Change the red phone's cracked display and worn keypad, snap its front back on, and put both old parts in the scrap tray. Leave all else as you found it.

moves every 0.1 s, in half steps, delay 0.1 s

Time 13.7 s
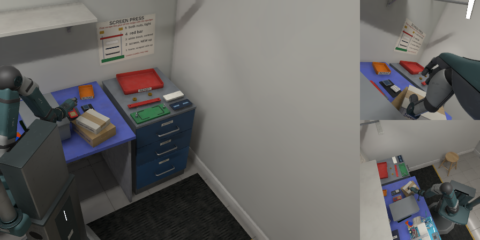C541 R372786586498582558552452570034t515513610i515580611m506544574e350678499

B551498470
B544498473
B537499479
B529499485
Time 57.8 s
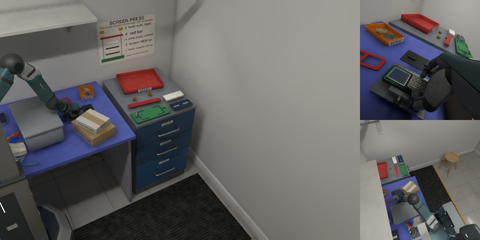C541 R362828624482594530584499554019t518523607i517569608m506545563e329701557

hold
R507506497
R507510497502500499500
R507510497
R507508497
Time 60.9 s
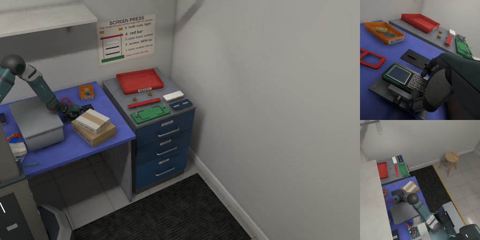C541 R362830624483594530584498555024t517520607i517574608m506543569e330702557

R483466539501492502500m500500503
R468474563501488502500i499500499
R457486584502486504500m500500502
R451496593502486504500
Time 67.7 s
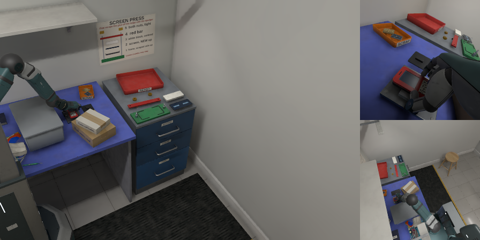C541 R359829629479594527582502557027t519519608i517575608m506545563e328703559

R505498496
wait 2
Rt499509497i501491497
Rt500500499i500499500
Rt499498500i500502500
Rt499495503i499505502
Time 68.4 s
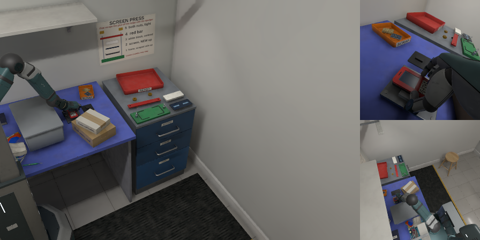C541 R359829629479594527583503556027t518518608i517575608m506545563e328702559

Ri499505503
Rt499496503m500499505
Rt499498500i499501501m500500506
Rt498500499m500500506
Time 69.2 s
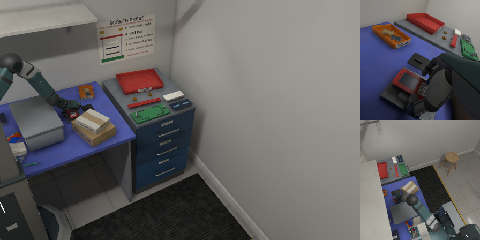C541 R359826629479594527583503556034t515514610i515580611m506543573e327701558

R522434490505504497500
R532424488509506496500
R536424488509506496500
R534434488509504496500
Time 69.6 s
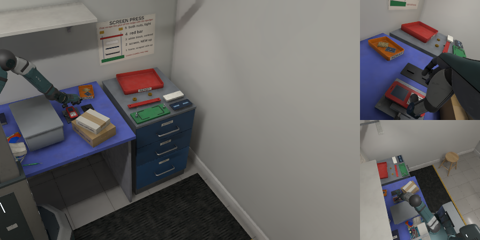C541 R363812628482593532584498554034t515514610i515580611m506544574e325693551

R531450490507504497500
R524464491505502497500
R516478492
R510492493502500499500
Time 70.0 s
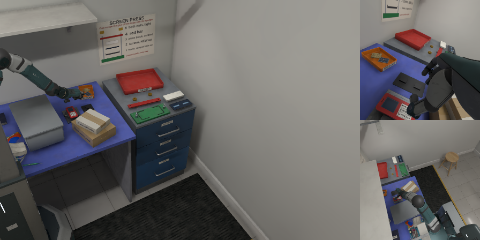C541 R367802627485592536586493551034t515514610i515580611m506544574e323687544

hold
hold
hold
hold
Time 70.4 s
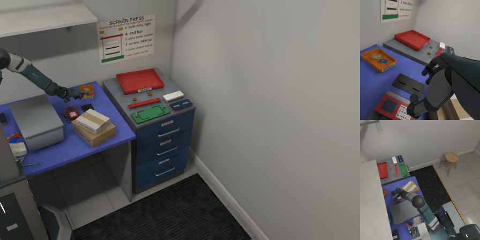C541 R367801627486592536586493551034t515514610i515580611m506544574e322687544

R508502494
hold
hold
hold
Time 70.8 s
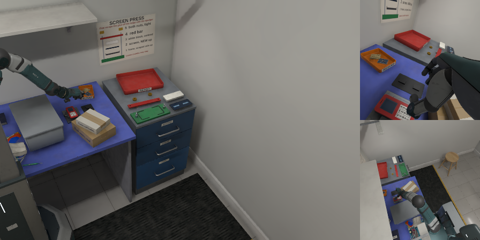C541 R367801627486592536586493551034t515514610i515580611m506544574e323687544

hold
hold
hold
hold
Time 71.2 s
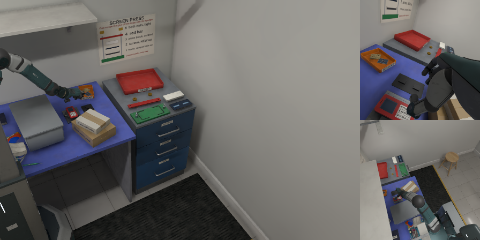C541 R367801627486592536586493551034t515514610i515580611m506544574e323687544

done
